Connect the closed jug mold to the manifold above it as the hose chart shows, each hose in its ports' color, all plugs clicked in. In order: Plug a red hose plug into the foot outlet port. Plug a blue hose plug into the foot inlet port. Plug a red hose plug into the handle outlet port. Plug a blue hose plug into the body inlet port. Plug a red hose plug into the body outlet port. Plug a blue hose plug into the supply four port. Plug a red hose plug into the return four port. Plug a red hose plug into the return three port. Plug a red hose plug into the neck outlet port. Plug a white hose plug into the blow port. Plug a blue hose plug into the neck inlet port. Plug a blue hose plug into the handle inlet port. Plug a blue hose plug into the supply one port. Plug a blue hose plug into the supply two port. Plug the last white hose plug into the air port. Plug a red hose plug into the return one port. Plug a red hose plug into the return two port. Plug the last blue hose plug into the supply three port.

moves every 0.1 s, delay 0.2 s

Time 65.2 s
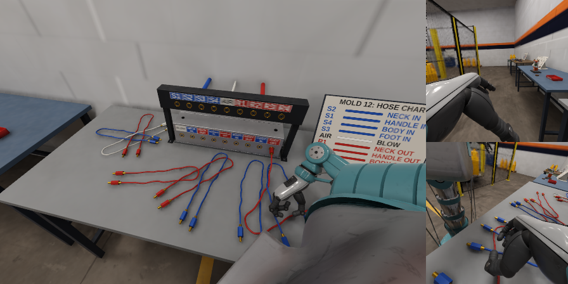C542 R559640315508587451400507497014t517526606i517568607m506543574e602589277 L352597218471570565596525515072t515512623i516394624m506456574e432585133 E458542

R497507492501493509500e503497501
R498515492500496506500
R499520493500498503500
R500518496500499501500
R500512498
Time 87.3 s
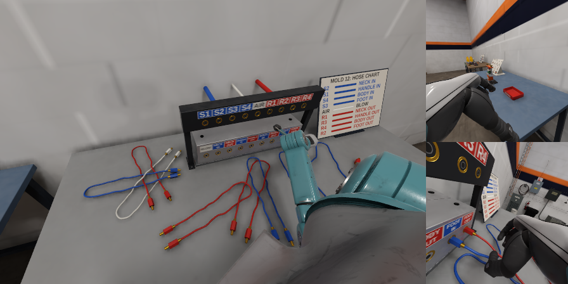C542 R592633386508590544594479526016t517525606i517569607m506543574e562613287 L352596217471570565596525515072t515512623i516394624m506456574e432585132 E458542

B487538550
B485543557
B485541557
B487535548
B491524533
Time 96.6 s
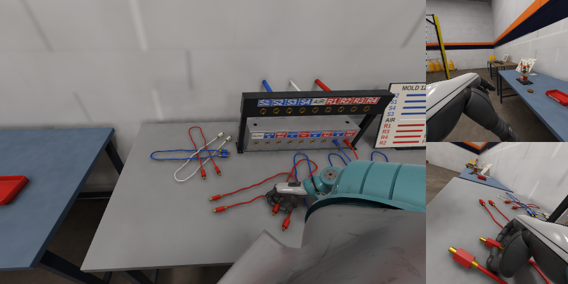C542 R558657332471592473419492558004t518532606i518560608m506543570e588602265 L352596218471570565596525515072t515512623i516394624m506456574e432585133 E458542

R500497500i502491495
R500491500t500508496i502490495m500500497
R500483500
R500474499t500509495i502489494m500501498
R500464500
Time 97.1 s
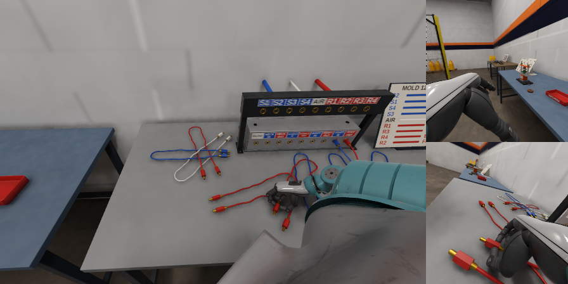C542 R558654332472592473419492558004t518532607i518559608m506543566e590601264 L352596217471570565596525515072t515512623i516394624m506456574e432585133 E458542

R500457500t500510495i502488494m500501498
R500452500t500511494i502488493
R501454500500502501500i503487492
R503460502500504500500t501512494m500500501
R506469504500508500500i503486492
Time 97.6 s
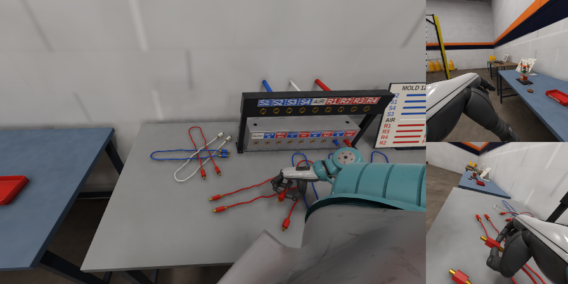C542 R559629332471592474420492560004t518533606i520559609m506545564e596596263 L352596218471570565596525515072t515512623i516394624m506456574e432585133 E458542

R508478505500511499500t500513493i500486491m500500502
R510487506500514499500t501513493i500485491
R512495507500517499500t501512494i499487492m500500499
R513500508501519498500t501511494i499488492m500500498
R513501508501519498500
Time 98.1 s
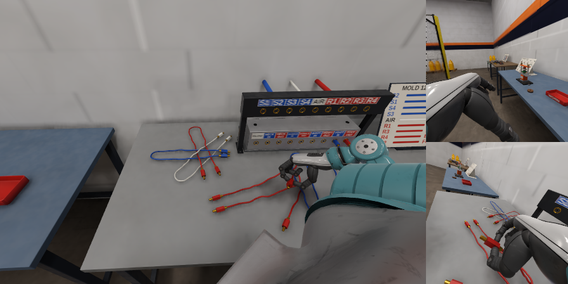C542 R563621335468593480434493575004t518533607i518559609m506545566e597594259 L352596218471570565596525515072t515512623i516394624m506456574e432585133 E458542

R513501508501519498500m500500498
R513502508501519498500
R513502509501519498500
R513501509501519498500
R513501508501519498500e488508493
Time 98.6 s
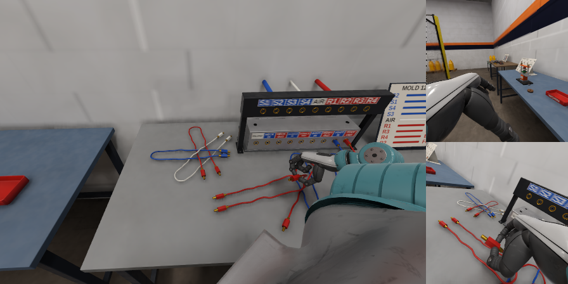C542 R570622340467594493464494593004t518533606i518559609m506545563e593596253 L352596218471570565596525515072t515512623i516394624m506456574e432585133 E458542

R513502508501519498500
R512501509501519498500
R512501508501519498500
R512501508501519498500
R512501508501519497500
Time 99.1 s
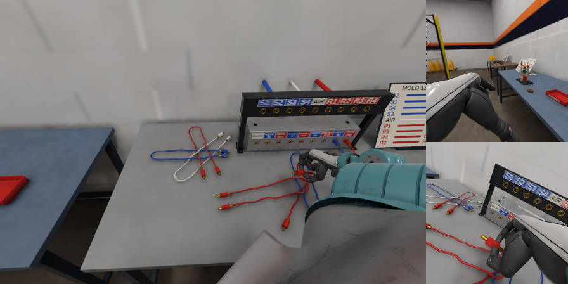C542 R577622345470595506499493600004t518533606i518559609m506545563e587600250 L352596217471570565596525515072t515512623i516394624m506456574e432585133 E458542

R512501509501519497500
R512502509501519498500
R512502509501519498500
R512501508500519498500
R512501508500519498500
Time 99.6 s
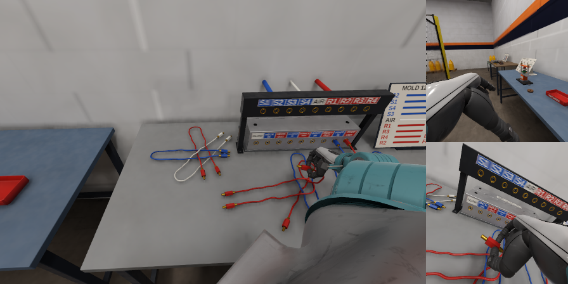C542 R584623350478596517533491594004t518533606i518559609m506545563e580605252 L352596218471570565596525515072t515512623i516394624m506456574e432585133 E458542

R512501509501519497500
R512502509501519497500i503486491
R512501509501519498500
R512502509500519498500
R512502509500519497500t500510495i502487492
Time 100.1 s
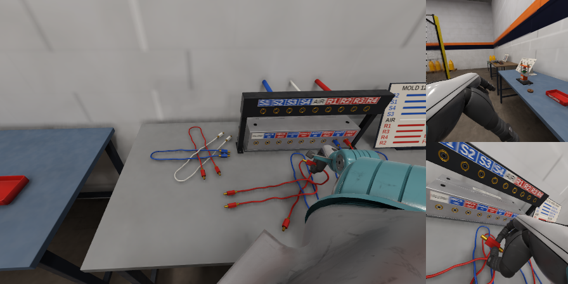C542 R591624355488596524563488576004t518533606i519559609m506545563e571611259 L352596218471570565596525515072t515512623i516394624m506456574e432585133 E458542

R512501509501519497500
R511501509501519498500
R511501510500519498500
R512501510500519497500
R512501510501519497500
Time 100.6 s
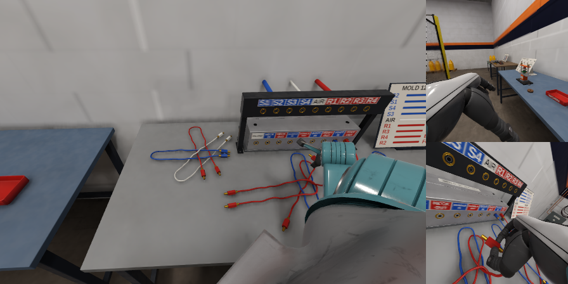C542 R599625360502596527587485547004t518533606i518559609m506545563e562615271 L352596218471570565596525515072t515512623i516394624m506456574e432585133 E458542

R512501509501519498500
R512502510500518498500
R511505512500517498500
R509508515501515498500
R507513519501513498500t500511494i503486491
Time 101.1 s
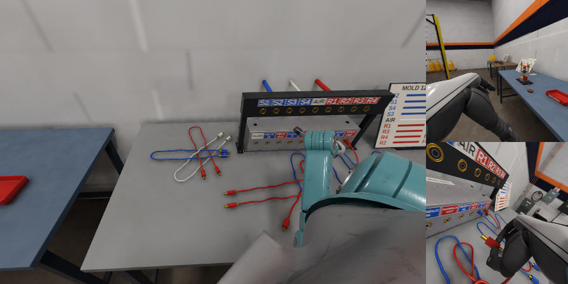C542 R605626365513596525597482518004t518533606i518559609m506545563e556615284 L352596218471570565596525515072t515512623i516394624m506456574e432585133 E458542

R504518524500509498500t500514493i503484489
R502524528500505499500t500516491i504482487
R501526530500503500500t501519489i504480485
R499525530t501521487i504478483
R498522527t502523486i505476481
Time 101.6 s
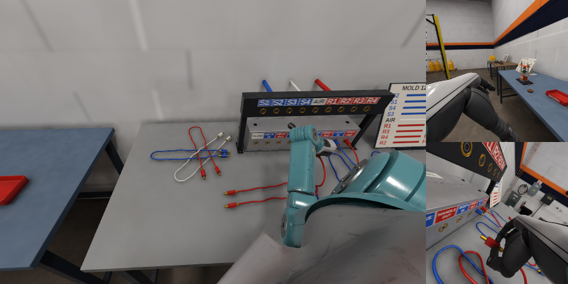C542 R608636378519595523598480503004t518533606i519559609m506545563e554611297 L352596218471570565596525515072t515512623i516394624m506456574e432585133 E458542

R499517521
R499511515
R499506509
R500503504
R500501501t501522487i505477482
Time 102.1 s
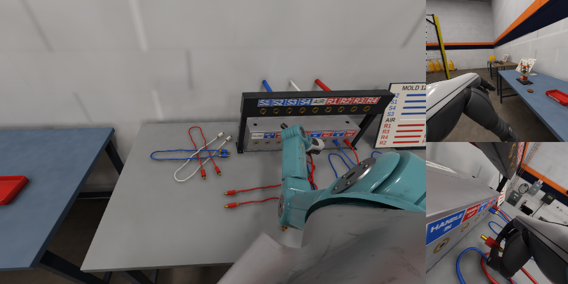C542 R607644389519595523598480503004t518533606i518559609m506545563e554607306 L352596217471570565596525515072t515512623i516394624m506456574e432585133 E458542

Rt501518490i505480485m500501499
Rt500514492i503483488m500501498
Rt500510495i503487491
hold
Rm500500501
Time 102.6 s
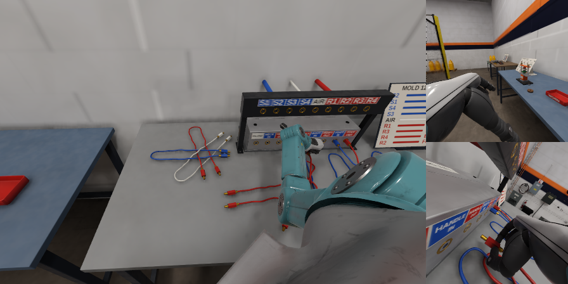C542 R607644389519595523598480503005t518533607i521559609m506546561e554607306 L352596218471570565596525515072t515512623i516394624m506456574e432585133 E458542

hold
R500500502
R500500505500499499500
R500500510501498499500
R499500515501497500500t501512494i499487491
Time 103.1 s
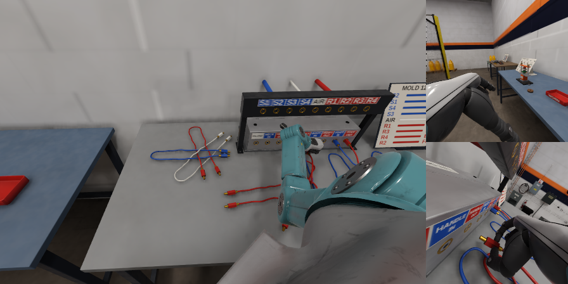C542 R607644390519595523598479503005t518532607i522559608m506546562e554607307 L352596218471570565596525515072t515512623i516394624m506456574e432585133 E458542

R499500515500497500500
R499500513500498500500
R500500508t501514492i500484490
R500500504t502517490i501482487
R500500502500499500500t502519489i502480486
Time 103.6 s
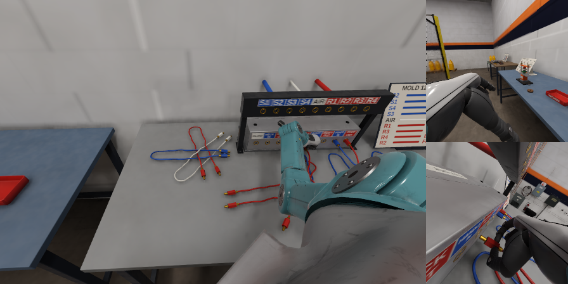C542 R607645396519595524598479507005t518532607i521559608m506546562e555603312 L352596217471570565596525515072t515512623i516394624m506456574e432585133 E458542

Rt501515492i503484489
Rt501511494i503487492
Rt500510494i502488492
hold
hold
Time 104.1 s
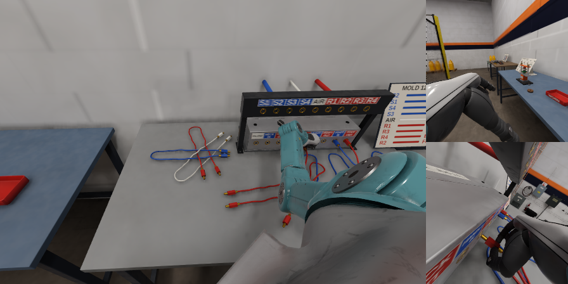C542 R607645397518595524598479507005t519532607i518559608m506546562e555603312 L352596217471570565596525515072t515512623i516394624m506456574e432585133 E458542

hold
R499500501
R499500502
R500500503
R500499503
R499499503
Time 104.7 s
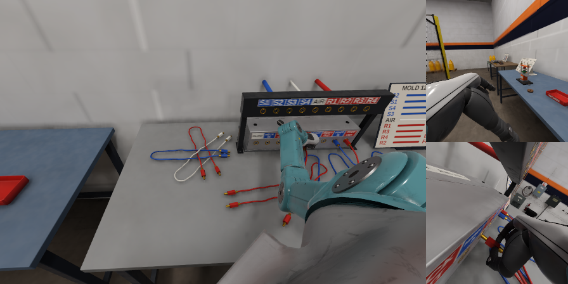C542 R606645398518595524598479507005t518532607i518559608m506546562e555603313 L352596218471570565596525515072t515512623i516394624m506456574e432585133 E458542

R500500502
R501501502t500513493i503485490
R500500502t501515492i504483489
R499499502t501518490i504481487
Rt501520488i504479485
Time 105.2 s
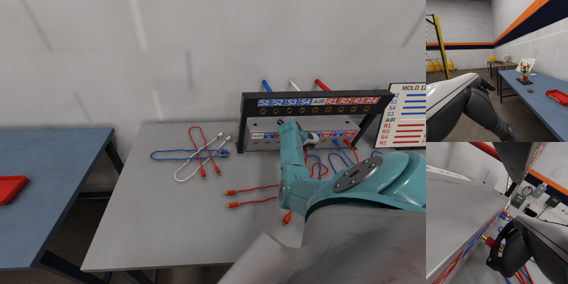C542 R607645398518595524598479507005t519533607i519559608m506546562e555602314 L352596218471570565596525515072t515512623i516394624m506456574e432585133 E458542

Rt502523486i506478483
Rt502524485i506477482
hold
hold
R499499504
R498499506
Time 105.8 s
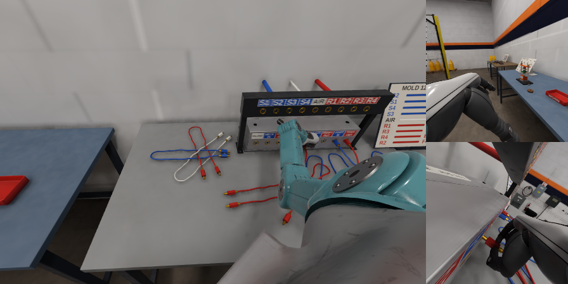C542 R607645399518595524598479507004t518533607i518559608m506546562e555602314 L352596218471570565596525515072t515512623i516394624m506456574e432585133 E458542

R497499508501500500500
R497498509
hold
hold
hold
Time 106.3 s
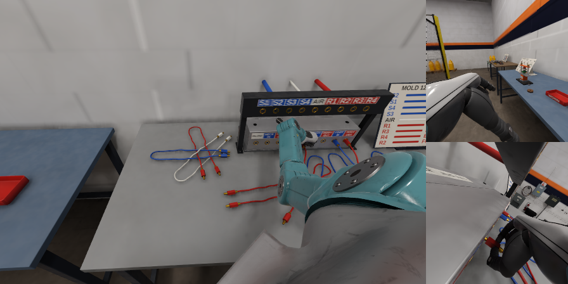C542 R606644401519595524598479506004t518533607i518559608m506546562e555601316 L352596218471570565596525515072t515512623i516394624m506456574e432585133 E458542

R497499506501500503500
R497499508501500505500
R496498509501499499500
R496498510501499493500
R496499511500499499500
R496499511500499507500
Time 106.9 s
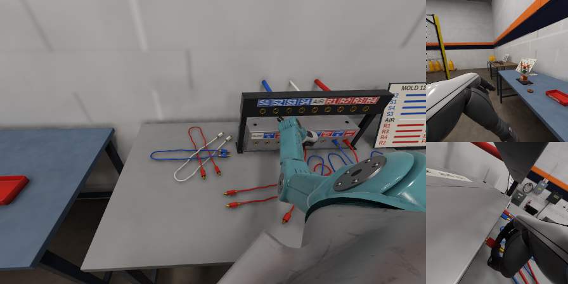C542 R606644402520595524597478505004t516533607i518559608m506546562e555600317 L352596218471570565596525515072t515512623i516394624m506456574e432585133 E458542

R496500510502499502500
R495500507504499493500
R495499507507498495500
R496499506509497502500
R496499505510496503500
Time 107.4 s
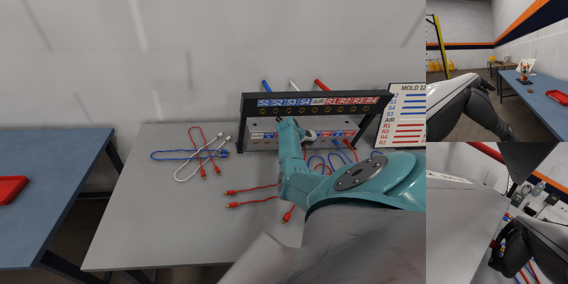C542 R606644403521594527597476505004t515534606i518560609m506546562e555600317 L352596218471570565596525515072t515512623i516394624m506456574e432585133 E458542

R496499504510496501500
R496499504507497501500
hold
R496498505502499500500
hold
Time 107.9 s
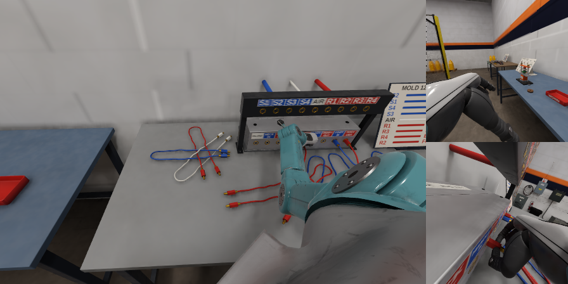C542 R606645403517590540598479505004t515534607i518560609m506546562e555604311 L352596218471570565596525515072t515512623i516394624m506456574e432585133 E458542

hold
R498499502501499500500t504518489i504481487
R499500500t501507497i501493496
R499500500500500500500t500499500i500501500
R499500500i500501500
Rt500497500i500502500
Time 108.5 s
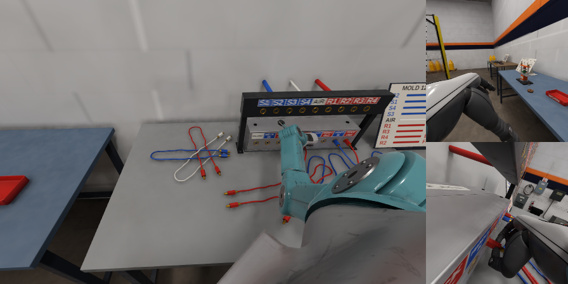C542 R606644403517590541598479505005t515533606i518561610m506546562e555604311 L352596218471570565596525515072t515512623i516394624m506456574e432585133 E458542

R500501498t500497500i500502500
R500499492t500494500i499506499m500499502
R501495485t501493500i499509498m500498506
R502489476t501495500i499506498m500498507e503513476
R502484469i500502499m500499507
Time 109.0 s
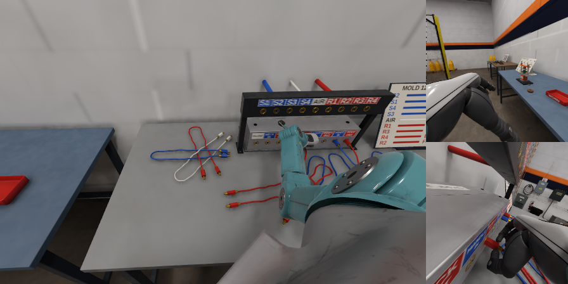C542 R606643398517590541598479505015t515526606i517569608m506544566e555606307 L352596217471570565596525515072t515512623i516394624m506456574e432585133 E458542

R501480465t501499500m500500506
R501478465t501500500m500500505
R501483472500500500500
R502489482
R501495492
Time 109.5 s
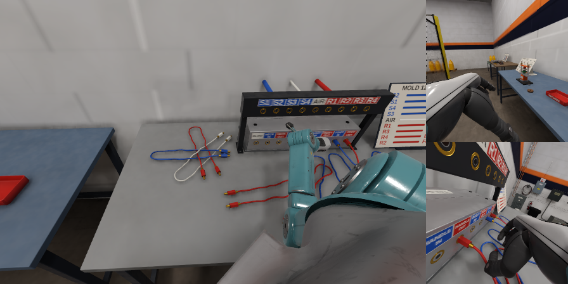C542 R607633382517590541598479505016t517525606i517569607m506543574e555613292 L352596218471570565596525515072t515512623i516394624m506456574e432585133 E458542

hold
hold
B499499500
B494492500
B484482501
B476473502
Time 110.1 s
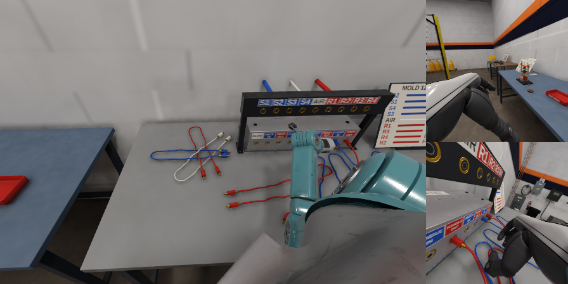C542 R607632380517590541598479505016t517525606i517569607m506543574e556613291 L352597218471570565596525515072t515512623i516394624m506456574e434585133 E458542

B474471502
B480477501
B490490500
hold
hold
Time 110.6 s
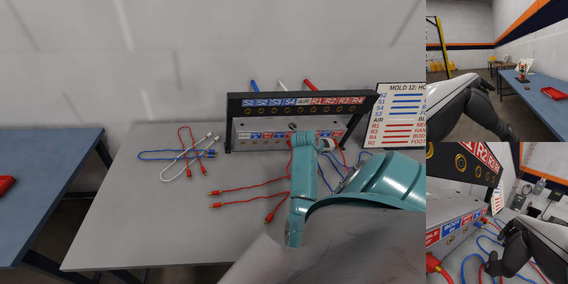C542 R606633380517590541598480505016t517525606i517569607m506543574e554613291 L351596217471570565595526515072t515512623i516394624m506456574e431585132 E458542

hold
hold
hold
hold
R499499498500498500500t500502500i500498500
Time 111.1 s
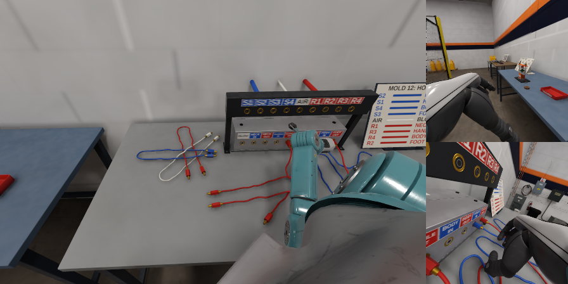C542 R607632380517590541598479505016t517525606i517569607m506543574e554613291 L352596217471570565596525515072t515512623i516394624m506456574e432585133 E458542

R499498497500495500500t500504499i500497499m500500499
R499497494499491500500t500501500i500499500m500501500
R498495491499488501500t501504499i501496499m500500499
R497494488499484501500t501499501i500500501m500500501
R496493487499481501500
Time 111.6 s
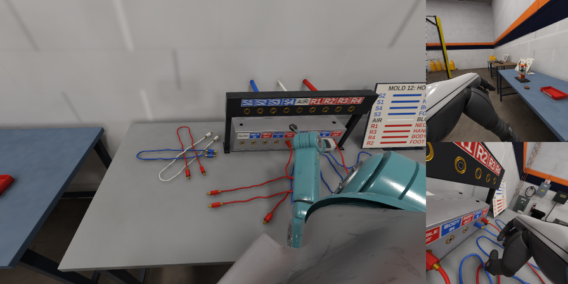C542 R606631379513590542597479515013t517527606i517567607m506544574e558614286 L352596217471570565596525515072t515512623i516394624m506456574e432585133 E458542

R496493487499481501500
R496493487499481501500
R496493488499480501500e528492473
R496493488499480501500e530489474
R496493488499481501500e529487476
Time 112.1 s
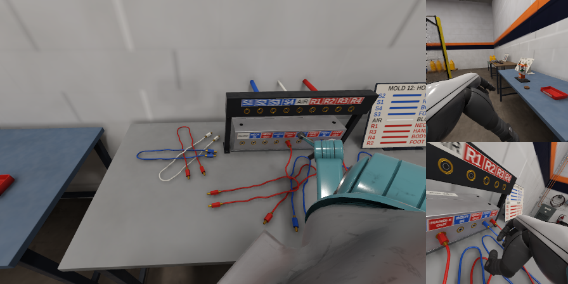C542 R603628372497591542586481547014t518526607i517567608m506543574e569612271 L352596217471570565596525515072t515512623i516394624m506456574e432585133 E458542

R496493487499481501500
R496493487499481501500
R496493488499481501500
R496493488499481501500
R495493488498480501500
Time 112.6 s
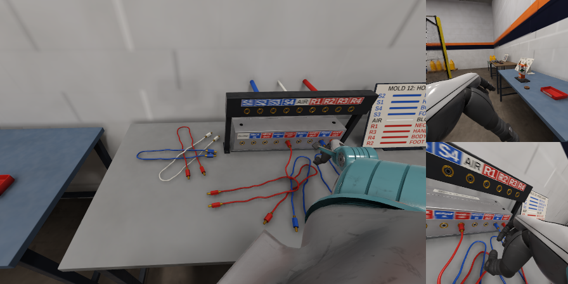C542 R601624365483592536565483574014t518526607i517567608m506543574e584604259 L352596218471570565596525515072t515512623i516394624m506456574e432585133 E458542

R496493488498480501500
R496494488499481502500
R496493488499481502500
R495493488499481501500
R495494489499481501500
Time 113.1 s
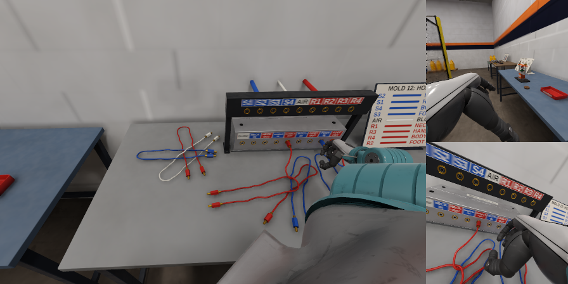C542 R598621358470592525535486593014t518526607i517567608m506543574e597593253 L352596218471570565596525515072t515512623i516394624m506456574e432585133 E458542

R495495489498481501500
R495498488498480501500
R495501488499480501500
R496505488499481501500
R495508488498481501500
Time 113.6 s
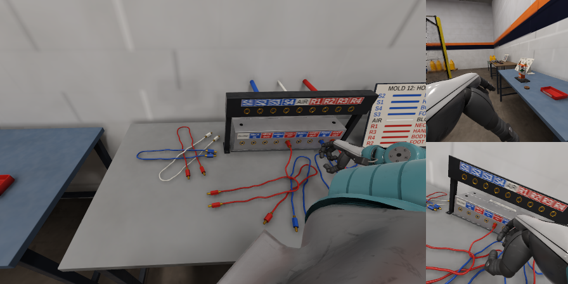C542 R595618351463592510500489599014t518526607i517567608m506543574e603585253 L352596218471570565596525515072t515512623i516394624m506456574e432585133 E458542

R495509487498481501500
R495509487499481501500
R495509488499480501500
R495509488498480501500
R495509488498481501500
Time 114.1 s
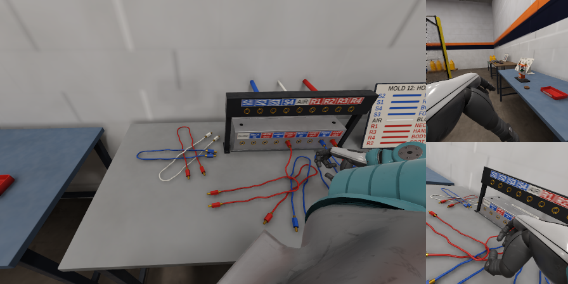C542 R592622344460592495465490593014t518526607i517567608m506543574e605584257 L352596218471570565596525515072t515512623i516394624m506456574e432585133 E458542

R495509488498481500500
R495509488499481500500
R495509488499481501500
R495509487498481501500
R495509487498481500500
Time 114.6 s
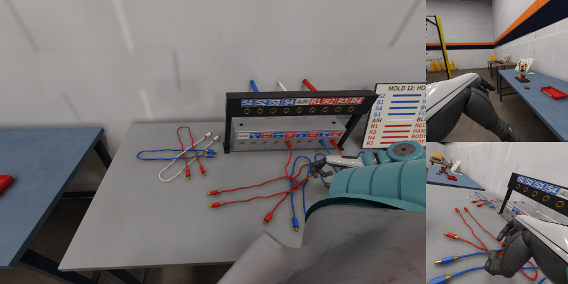C542 R589627337464591479435492575014t518526607i517567608m506543574e607583264 L352596218471570565596525515072t515512623i516394624m506456574e432585133 E458542

R494509487498481500500
R494509488499480501500
R494509488499480501500
R494509488498481500500
R495509487498481500500
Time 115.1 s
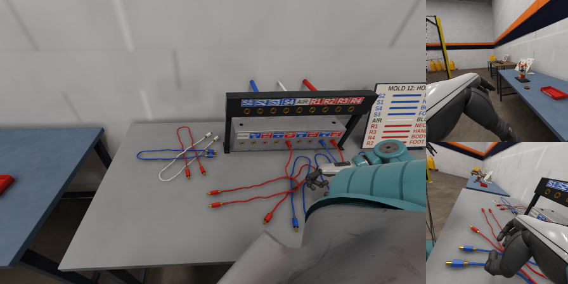C542 R586632329474590464411492544014t518526607i517567608m506543574e607582271 L352596218471570565596525515072t515512623i516394624m506456574e432585133 E458542

R495510487499482501500
R495515488499485501500
R495520489499488500500
R496523491499492500500
R497523493
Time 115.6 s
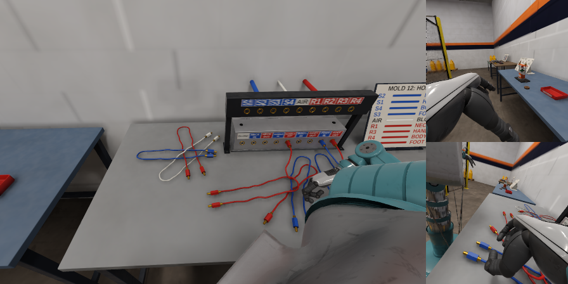C542 R584639322484588456402492518014t518526607i517567608m506543574e607583276 L352596218471570565596525515072t515512623i516394624m506456574e432585133 E458542

R498518495
R499512497
R500506499
hold
hold
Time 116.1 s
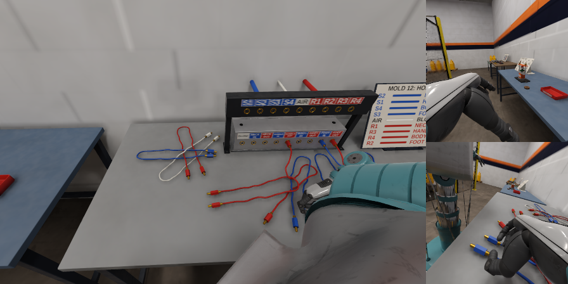C542 R583648319486588455401492513014t518526607i517567608m506543574e605586276 L352596218471570565596525515072t515512623i516394624m506456574e432585133 E458542

hold
R500502496501500502500
R500505493501500506500
R500509488502501510500
R500512485502501513500
R500514486501501511500
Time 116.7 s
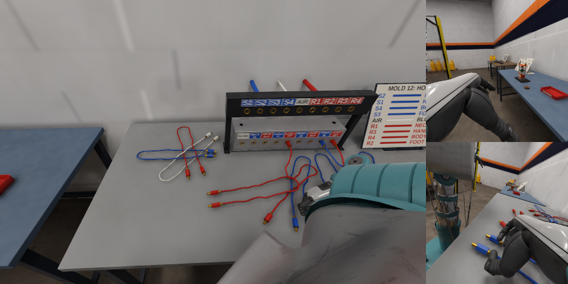C542 R583650317479588457402483514014t518526607i517567608m506543574e604587274 L352596218471570565596525515072t515512623i516394624m506456574e432585133 E458542

R499515491501501507500
R499514496500500501500
R499511499500500496500
R499507501499500490500
R499505500498500487500t498500500
